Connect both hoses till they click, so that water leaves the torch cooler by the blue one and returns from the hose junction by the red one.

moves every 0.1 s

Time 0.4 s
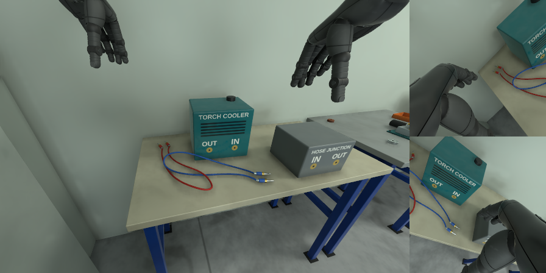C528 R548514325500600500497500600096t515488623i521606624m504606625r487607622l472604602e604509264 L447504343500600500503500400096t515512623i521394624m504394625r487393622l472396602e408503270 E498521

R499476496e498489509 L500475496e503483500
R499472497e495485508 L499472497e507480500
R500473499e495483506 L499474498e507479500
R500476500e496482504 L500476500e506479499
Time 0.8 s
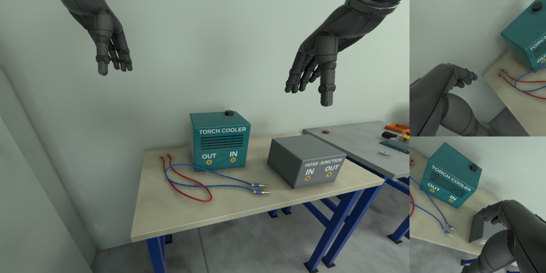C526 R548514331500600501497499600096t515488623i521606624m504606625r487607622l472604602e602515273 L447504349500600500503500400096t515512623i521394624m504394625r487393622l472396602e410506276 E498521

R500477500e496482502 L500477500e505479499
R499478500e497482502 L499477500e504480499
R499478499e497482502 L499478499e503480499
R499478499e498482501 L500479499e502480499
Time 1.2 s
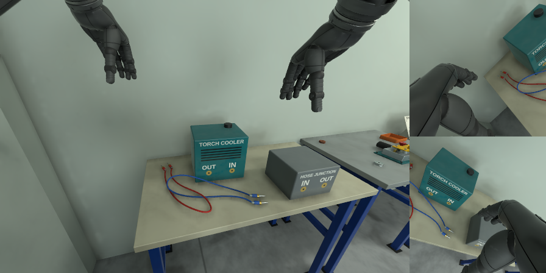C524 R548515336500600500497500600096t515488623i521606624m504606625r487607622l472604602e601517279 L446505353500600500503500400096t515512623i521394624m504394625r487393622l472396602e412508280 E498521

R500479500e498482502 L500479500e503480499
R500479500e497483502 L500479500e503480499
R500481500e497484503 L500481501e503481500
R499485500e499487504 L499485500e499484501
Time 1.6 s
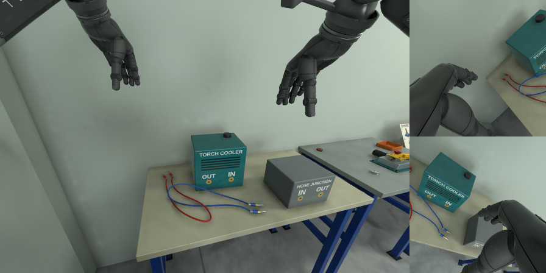C522 R548517339500600500497500600096t515488623i521606624m504606625r487607622l472604602e600519282 L446506357500600500503500400096t515512623i521394624m504394625r487393622l472396602e413508283 E498521

R499492500e500493504 L499492500e497491502
Re500499503 L499498499500500500500e497497502
hold
R500498498500500500500
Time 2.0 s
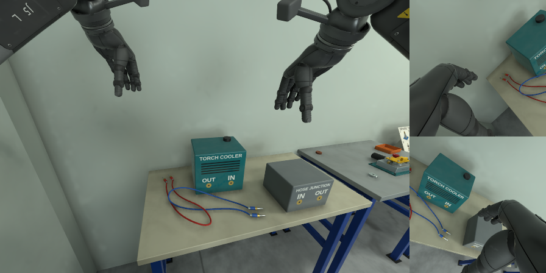C522 R548519341500600500497500600096t515488623i521606624m504606625r487607622l472604602e600522285 L446509358500600500503500400096t515512623i521394624m504394625r487393622l472396602e412510284 E498521

hold
hold
hold
Li501500500r500511501l500502501
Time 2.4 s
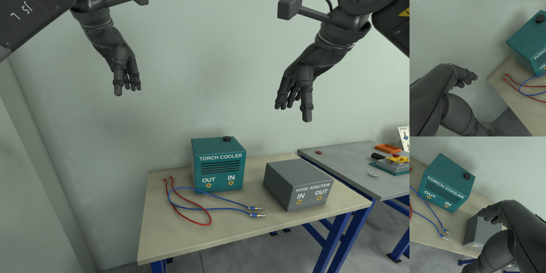C522 R548519340500600500497500600096t515488623i521606624m504606625r487607622l472604602e600521285 L446509358500600500503500400096t515512623i521394624m504394625r487394622l472396602e412510284 E498521

Li502500500m501500500r500542494l502524507
Li502500500m502500500r502563467l506554496
Lr503550448l507560468
Ll505537455
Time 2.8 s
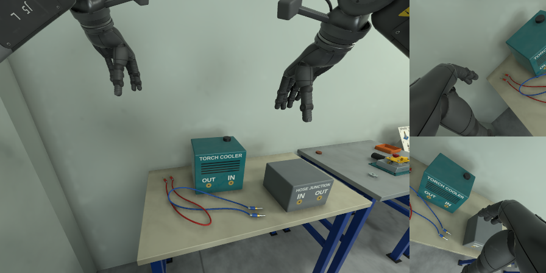C522 R548519340500600500497500600096t515488623i521606624m504606625r487607622l472604602e600521285 L446509358500600500503500400096t515512623i523394624m506394625r490460580l478459586e412510284 E498521

Ll501511465
Ll500500486
Lr500499495l500499494
hold
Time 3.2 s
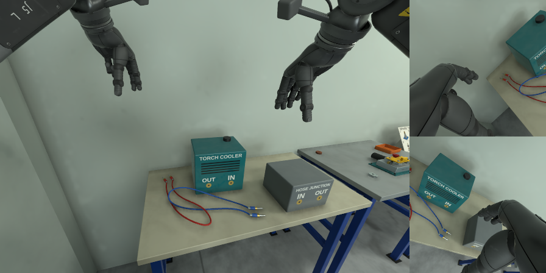C522 R548519340500600500497500600096t515488623i521606624m504606625r487607622l472604602e600521285 L446509358500600500503500400096t515512623i523394624m506394625r490460568l478461561e412510284 E498521

Ri501500500r500489501l500498501 Lr500500498
Ri502500500m501500500r500458494l502476507 Lr500500499
Ri502500500m502500500r502437467l506446496
Rm502500500r503450448l507440468
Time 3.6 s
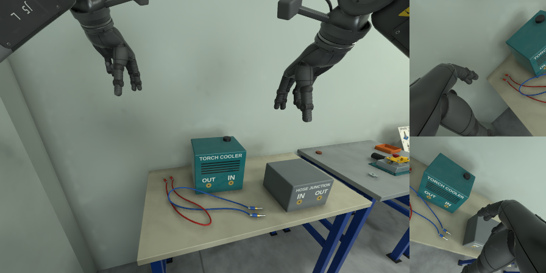C522 R548519340500600500497500600096t515488623i523605624m505606625r488561613l474576609e600521285 L446509358500600500503500400096t515512623i523394624m506394625r490460566l479461560e412510284 E498521

Rl505463455
Rl501489465
Rl500500486
Rr500501495l500501494
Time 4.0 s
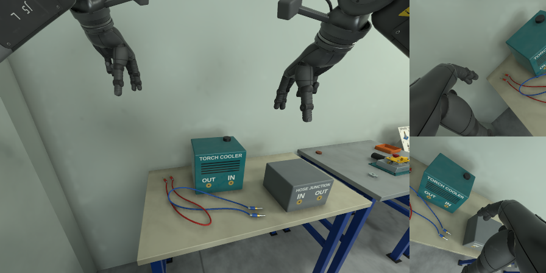C522 R548519340500600500497500600096t515488623i523606624m506606625r490539570l478538562e600521285 L446509358500600500503500400096t515512623i523394624m506394625r490460566l479461560e412510284 E498521

E497510
Rr500500498 E490535
Rr500500499 E482565
E476585
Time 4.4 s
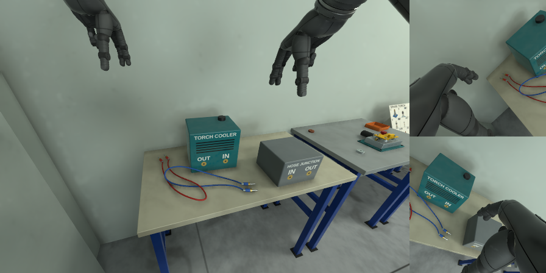C531 R542515343500600500493500600096t515488623i523606624m506606625r490540567l479539560e597517290 L440505357500600500507500400096t515512623i523394624m506394625r490460566l479461560e409506281 E496530

E476585
E482562
hold
hold
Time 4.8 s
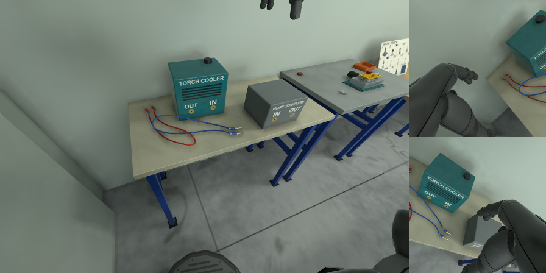C546 R534509349500600500486500599096t515488623i523606624m506606625r490540566l479539560e592512300 L431499355500600500514500401096t515512623i523394624m506394625r490460566l479461560e405500278 E492545

hold
hold
hold
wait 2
B502496501
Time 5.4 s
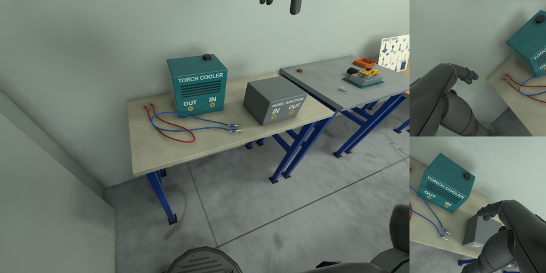C547 R534509349500600500485500599096t515488623i523606624m506606625r490540566l479539560e592511300 L431499355500600500515500401096t515512623i523394624m506394625r490460566l479461560e405500278 E491546

B506487505
B512475509
B518463513
B522454515
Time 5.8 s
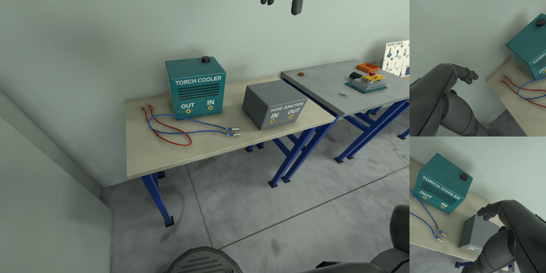C546 R534509350500600501485499599096t515488623i523606624m506606625r490540566l479539560e595512302 L431499355500600501515501401096t515512623i523394624m506394625r490460566l479461560e408500279 E491546

B525448517
B527445519
B527444520
B526447519
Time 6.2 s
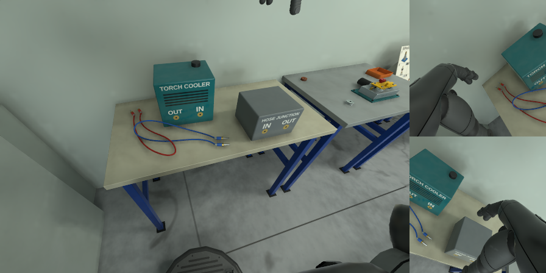C547 R533509350500600500485500599096t515488623i523606624m506606625r490540566l479539560e591511300 L431499355500600500515500401096t515512623i523394624m506394625r490460566l479461560e404500277 E491546

B523452516
B520459514
B515468511
B510480507
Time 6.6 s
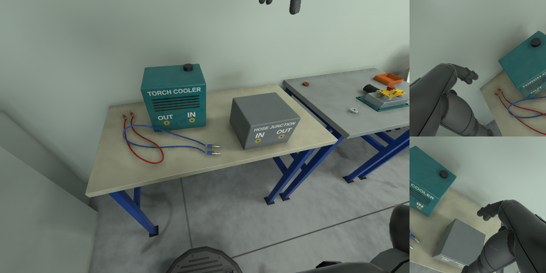C547 R533509349499600500485500599096t515488623i523606624m506606625r490540566l479539560e589511298 L430499355499600500515500401096t515512623i523394624m506394625r490460566l479461560e402500276 E491546

B504492502
hold
hold
hold
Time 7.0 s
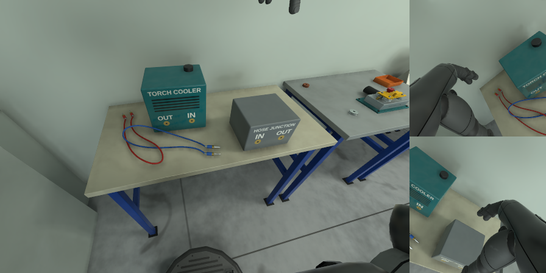C546 R533509349500600501485500599096t515488623i523606624m506606625r490540566l479539560e592511301 L430499355500600500515500401096t515512623i523394624m506394625r490460566l479461560e405500278 E491546

hold
hold
hold
hold
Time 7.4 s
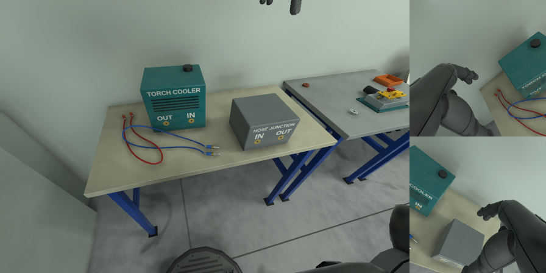C547 R534509350500600500485500599096t515488623i523606624m506606625r490540566l479539560e591511300 L431499355500600500515500401096t515512623i523394624m506394625r490460566l479461560e405500277 E491546

hold
hold
hold
R503504499499506499500t500505501i500491501m500494500e502498497 L507511499t500495501i500509501m500506500
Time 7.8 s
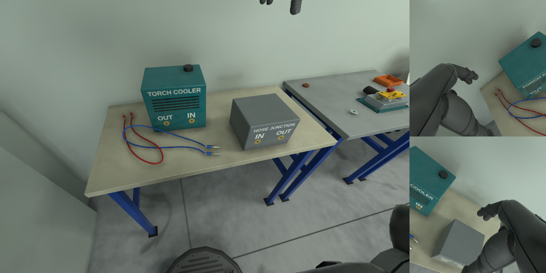C546 R534509349500600500486500599096t515488623i523605624m506606625r490540566l479539560e592511300 L431499355500600500515500401096t515512623i523395624m506394625r490460566l479461560e405500278 E491546

R506510498498512498500t500511501i500486501m500489500e503492493 L516525500t500489501i500514501m500511500
R508515496497518497500t500511501i501486500m500488500e504488489 L523540501500501500500t500489501i501514500m500512500
R510518493496523496500t500513500i501489500m500488500e503486487 L527548500t500487500i501511500m500512500
R511520491496526496500t500512500i500488500m500488500e501485487 L530553499499502500500t500488500i500512500m500512500
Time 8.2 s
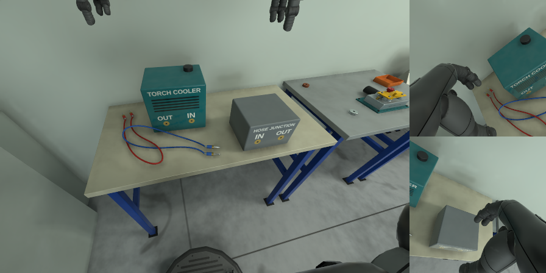C547 R537516348503600495510504599075t515501624i524589625m506593625r490540566l479539560e593507296 L440515356500600500514501401075t515499624i524411625m506407625r490460566l479461560e399507279 E491546

R511520491497526496500t500512500i500487500m500488500e499484487 L531551499499503499500t500487500i500513500m500512500
R511520490497526495500t500512500i500488500m500488500e497483487 L533552500t500488500i500512500m500512500
R511519490498525495500t500511500i500488500m500488500e495482487 L533551501499502499500t500489500i500512500m500512500
R512518489499525495500t500510500i500495500m500488500e493482487 L535551501499503499500t500490500i500505500m500512500
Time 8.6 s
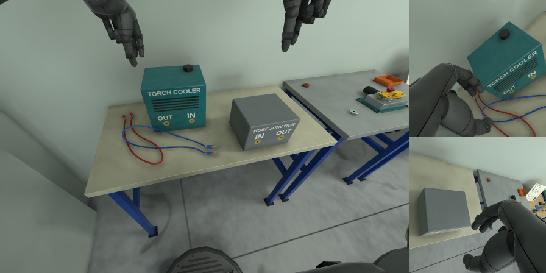C547 R542526344507599489550506586041t515517624i524571625m506575625r490540566l479539560e592500291 L455539356500600499510499401040t515482624i524429625m506425625r490460566l479461560e398515284 E491546

R513517489499525495500t500509500i500495500m500495500e492483488 L535549500t500491500i500505500m500505500
R513517490500526495500t500503500m500495500e490483488 L536549500500502500500t500497500m500505500
R514516491501526495500t500503500e488482488 L537548501500503499500t500497500
R516516492501526496500t500504499i500497499m500497499e489486491 L538549501500503499500t500496499i500503499m500503499
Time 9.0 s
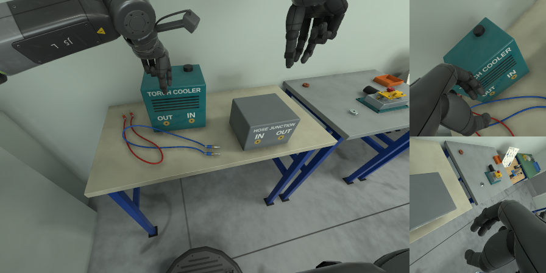C547 R549533340509599486579501561030t515523624i524568625m506569625r490540566l479539560e589493286 L471560357501600498506498400029t515476624i524432625m506432625r490460566l479461560e403523291 E491546

R517515494502526496500t501517496i499491498m500492497r500500498l500500498e492493497 L538548501501503499500t501483496i499509498m500508497r500500498l500500498
R518515496503526496500t500502500i500499500m500499500r500501500l501500500e495499502 L538548502501503499500t500497500i500501500m500502500r499500500l501500500
R520515498504525496500t501509498i499496499m500495499r500500498l500500499e497500502 L538548502t501491498i499504499m500505499r500500498l500500499
R522514500505525497500t499493502i500505501m500504502r500500501l500500501e499500501 L537548501500502499500t499508502i500495501m501496502r500500501l500500501
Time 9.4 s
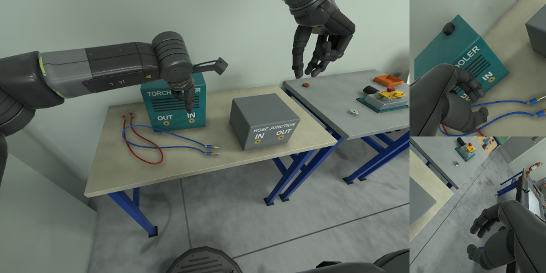C547 R557540339509599488596495528015t516533623i523563624m506564624r490540565l479539559e586491285 L487581358502600499503499400014t516466623i523437624m506437624r490460565l479461559e413531299 E491546

R524514501506525498500m500503501e501501501 L535549501501503499500
R525516502507525500500e506505502 L530551501501504499500m500496501
R525518503508525501500 L527553501501504499500
R524518502508522502500 L520550501501503499500
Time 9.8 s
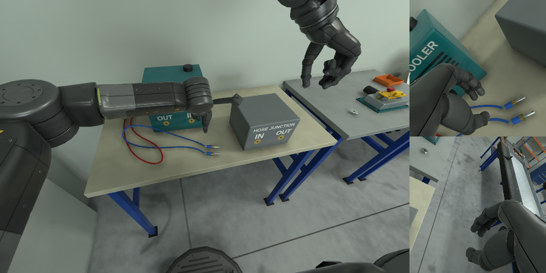C547 R567547341505600495599494491026t515527624i523567625m506568625r490540566l479539560e589493285 L500603359503600499498499400026t515474624i523433625m506432625r490460566l478461560e423543304 E491546

R521517501508518503500 L514544500501502499500
R515515498507514503500 L507535499501501499500
R509511497505509502500 L502524499
R504505497502505501500 L499512499
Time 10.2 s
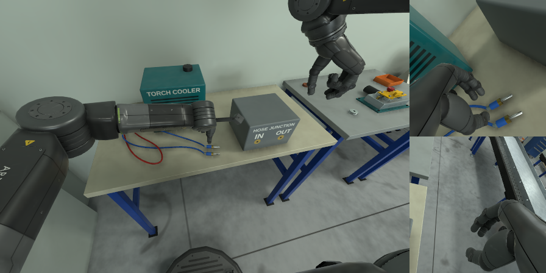C547 R573553341502600503597499474026t515526624i523567625m506568625r490540566l479539560e594497285 L502616359503600500496500400027t515474624i523433625m506432625r490460566l478461560e427552305 E491546

hold
L499499499
hold
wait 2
R499498498 L499498498
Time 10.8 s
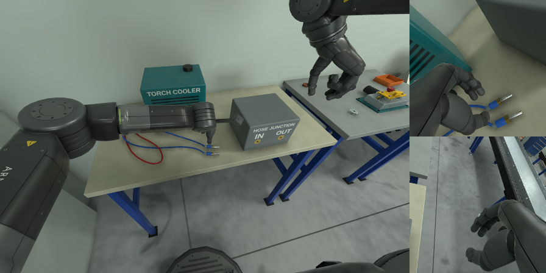C547 R574554341501600503596500473026t515526624i523567625m506568625r490540566l479539560e595497285 L503617359504600500496500400027t515474624i523433625m506432625r490460566l478461560e427552305 E491546

R499497498 L498497498
hold
hold
hold
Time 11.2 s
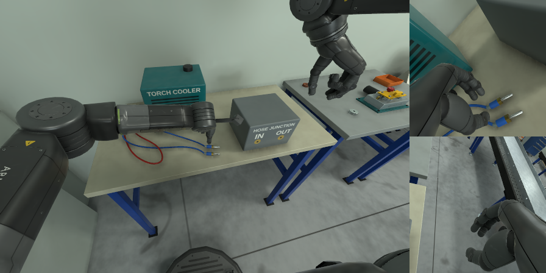C547 R574553341501600503596500473026t515526624i523567625m506568625r490540566l479539560e595497285 L502617359504600500496500400027t515474624i523433625m506432625r490460566l478461560e427552305 E491546

L500506502t501496500i500501500m500501500
L500514504t501491498i500503499m500504499r500500498l501500499
L500524507t500499500i500501500m500501500r500499500l501500500
L500528509r500500501
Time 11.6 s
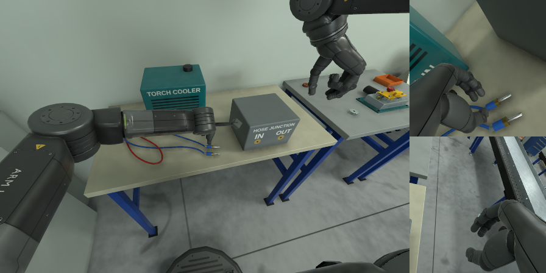C547 R574553341501600503596500473026t515526624i523567625m506568625r490540566l479539560e595497285 L503623361504600500496500400019t515469624i523435625m506435625r490460565l479461559e429556305 E491546

L500528506500501500500r500500501
L499525503
L499519500
L499513499
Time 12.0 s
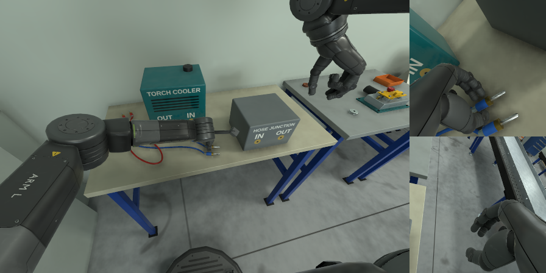C547 R574553341501600503596500473026t515526624i523567625m506568625r490540566l479539560e595497285 L503634363503600499495499400024t515472624i523434625m506434625r490460566l479461560e431562305 E491546

L499506499
hold
hold
hold
Lt500494500i500504500m500504500
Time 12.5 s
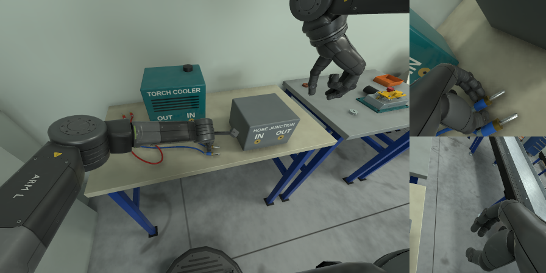C546 R574553341501600503596500473026t515526624i523567625m506568625r490540566l479539560e595497285 L503635364504600500495500400024t515473624i523434625m506434625r490460566l479461560e431563305 E491546

hold
Li500504500m500504500
L499502499t501493499i500505500m500504500
Lt501493499m500504500
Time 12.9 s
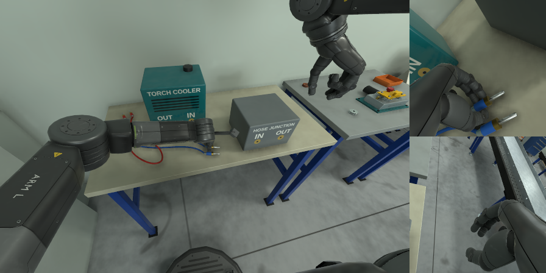C546 R574553341501600503596500473026t515526624i523567625m506568625r490540566l479539560e595497285 L503635363504600499495499400015t514469625i523440625m506440625r490460566l479461560e432563305 E491546

Lt501493499i500505500m500504500
Lt501498500i500505500m500505500
Lt501493498i500502499m500502499
Lt502485495i499505497m500504497r500500497l500500498
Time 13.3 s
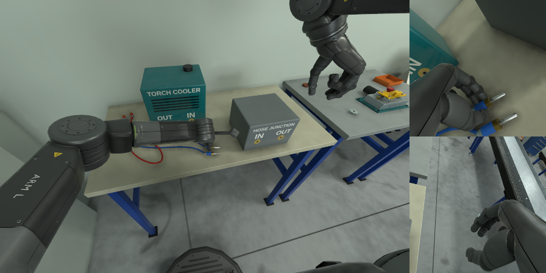C546 R574553341501600503596500473026t515526624i523567625m506568625r490540566l479539560e595497285 L503635363504600499495500400012t514469625i524442625m506442625r490460566l479461560e432563305 E491546

Lt503476491i498508496m500507495l500500497
L498496499499498499500m500508496r500500497
L498485499496494498500m499509496r500500497l501500497
L499473499493489496500i499510497r500500497
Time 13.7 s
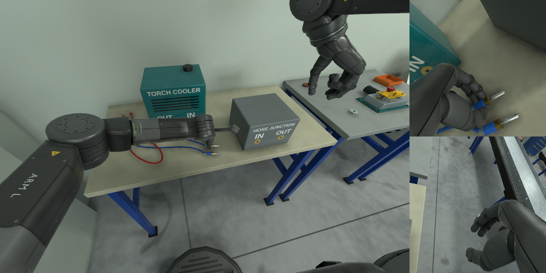C547 R574553341501600503596500473026t515526624i523567625m506568625r490540566l479539560e595497285 L503633363505600497499497400010t515466624i523442625m507441625r490460562l479461556e431562305 E491546

L501466496490485495500t502480493r500500497l501499498
L502467493489483494500r500500497l500500498
L502470491488482494500
L502473489488482494500r500499497l500500498
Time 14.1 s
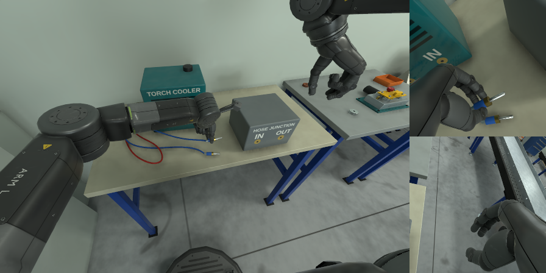C547 R574553341501600503596500473026t515526624i523567625m506568625r490540566l479539560e595497285 L504619360517597482525478406010t514466624i524442625m506441625r490460559l479461553e433556306 E491546

L503475489488482494500
L503476488488482494500
L503477487488482494500r499499499l500499499
L503476487488482494500
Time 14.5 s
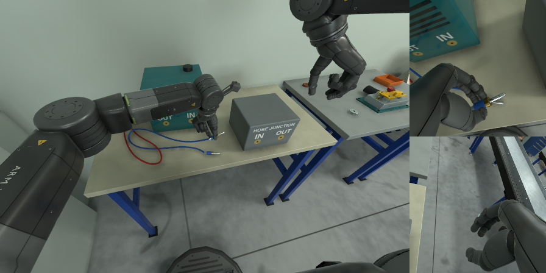C547 R574553341501600503596500473026t515526624i523567625m506568625r490540566l479539560e595497284 L506610355530592474543462418009t514466624i524442625m506441625r490459557l479460552e434553306 E491546

L503475488488482494500
L503473488488482494500t504480493m500511495r500498499l500499499
L502470488488482494500
L501470489489483494500
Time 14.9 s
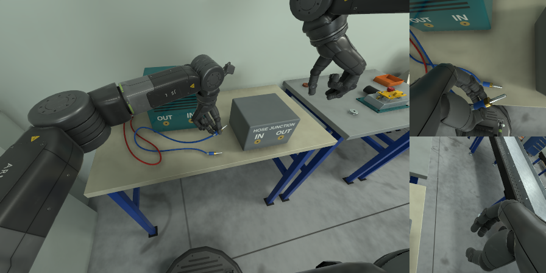C547 R574553341501600503596500473026t515526624i523567625m506568625r490540566l479539560e595497284 L508597350547582468559444443009t513466624i524443625m507440625r490457556l478459551e435549306 E491546

L501472491490484495500
L501477492492487496500
L501482493494491497500
L500488495497495498500
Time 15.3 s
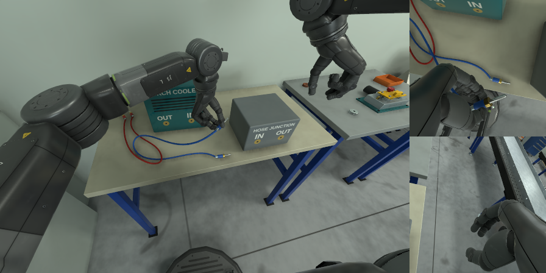C547 R574553341501600503596500473026t515526624i523567625m506568625r490540566l479539560e595497285 L509589347557576469564435459009t513466624i524443625m507440625r490457556l478459551e435546306 E491546

L499494497499498499500t506480493
hold
L499499499499500500500
hold
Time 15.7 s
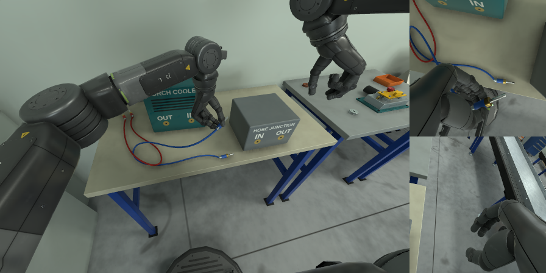C547 R574553341501600503596500473026t515526624i523567625m506568625r490540566l479539560e595497285 L509588347558575469565434461009t514466624i524443625m507441625r490457556l478459551e434546306 E491546

hold
hold
L498497498501500500500
L491489498503499498500
L481478498506498496500
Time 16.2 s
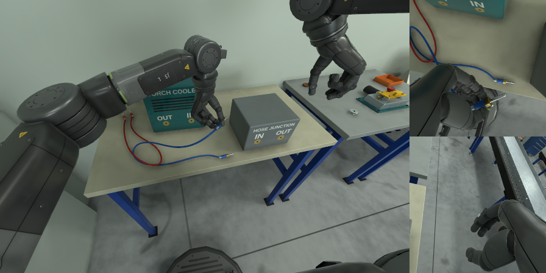C547 R573553341501600503596500473026t515526624i523567625m506568625r490540566l479539560e595497284 L508586347558575470564434460009t514466624i524443625m507441625r490457556l478459551e432545305 E491546

L470465498509497494500
L463456497511497492500
L459454497512497491500
L457456497512497491500
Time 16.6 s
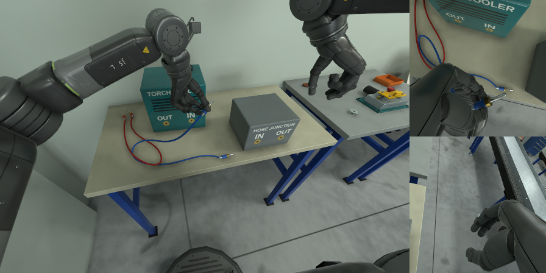C547 R573553341501600503596500473026t515526624i523567625m506568625r490540566l479539560e595497285 L495570347567572484559435453009t514466624i524443625m507441625r490457556l478459551e414540301 E491546

L455459498512497491500
L453462499512497491500
L449465499512497491500
L447470498512496491500
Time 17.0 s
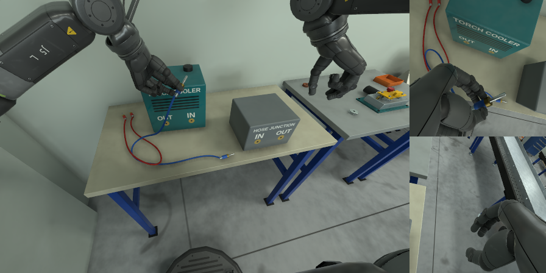C547 R574553341501600503596500473026t515526624i523567625m506568625r490540566l479539560e595497285 L476554348577564500553437444009t515466624i524443625m507441625r490457556l478459551e394539290 E491546

L445474498513496491500
L443476499513496492500
L443478500512496492500
L444479501512495492500
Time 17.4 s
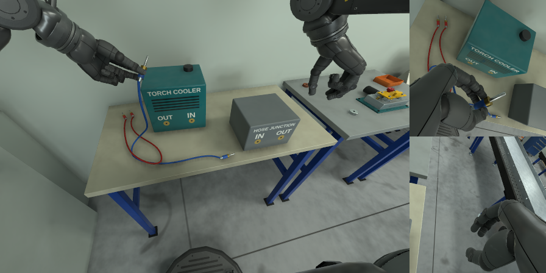C547 R574553341501600503596500473026t515526624i523567625m506568625r490540566l479539560e596497285 L453543348584553516549442435009t515466624i524442625m507441625r490457556l478459551e378544276 E491546

L444480502513495492500
L445479502513495492500
L445477503512494492500
L446476504511493493500
